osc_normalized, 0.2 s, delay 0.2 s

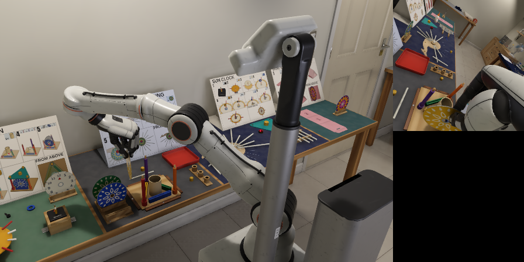R 613 228 214, -2 -8 -100, -33 -94 8, 0, tips 21 57 176, 23 75 178, 9 64 89, -14 60 80, -31 59 73. Base. Camera -440 625 923, 73 -49 -48, -55 -84 2

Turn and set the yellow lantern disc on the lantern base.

[-0.011, -0.071, -0.138, 0.000, -0.012, -0.176, 1.00, 0.000, 0.000, 0.000, 0.000, 0.000, 0.000, 0.000, 0.000, 0.000, 0.000, 0.000, 0.000, 0.000, 0.000, 0.000, 0.000, 0.000, 0.000]
